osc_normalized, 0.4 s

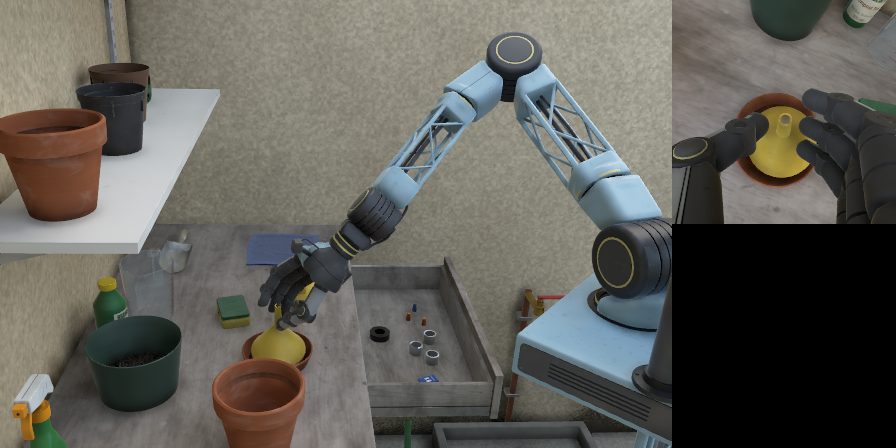R 617 374 282, 40 54 -74, 89 -43 17, 30, tips 0 -28 176, 30 26 178, 0 26 178, -30 26 178. Camera -246 1177 993, 61 -68 -40, -74 -68 2

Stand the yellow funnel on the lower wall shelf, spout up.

[0.001, 0.000, 0.000, 0.000, 0.000, 0.000, 0.72, 0.000, 0.030, 0.001, 0.000, -0.026, 0.000, 0.000, -0.033, 0.000, 0.000, -0.026, 0.000]
